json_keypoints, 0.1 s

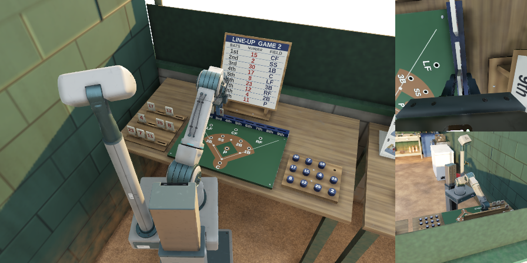R 657 -144 875, 0 0 -100, 93 -37 0, 26. Base. Camera -600 -130 1990, 70 7 -71, 4 -100 -5
{"arm": {"points": [657.0, -143.5, 994.6, 635.8, -135.2, 874.6, 678.6, -152.3, 874.7]}, "base": [0.0, 0.0, 0.000]}

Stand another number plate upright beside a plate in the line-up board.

{"arm": {"points": [656.9, -143.6, 1005.5, 635.9, -135.2, 885.4, 678.7, -152.3, 885.6]}}
